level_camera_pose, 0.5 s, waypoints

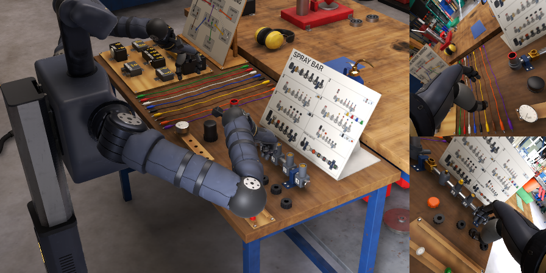R 120 1009 1406, 3 100 3, 77 -4 63, 24, tips 15 27 124, 24 66 126, 6 66 126, -10 40 66, -21 39 60. L -103 923 1824, 0 100 0, -80 0 -61, 60, tips 15 -9 124, 24 -84 125, 6 -85 126, -10 -40 66, -21 -39 60. Base. Camera 1985, -3 55 84, 100 5 0
R530752602503600503577496563024t500500500i500500500m500500500r500500500l500500500 L474731706500600500420500439060t500500500i500500500m500500500r500500500l500500500 B500500500

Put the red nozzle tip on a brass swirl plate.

R522765567504600502588496546024r500500499 Ll499500499
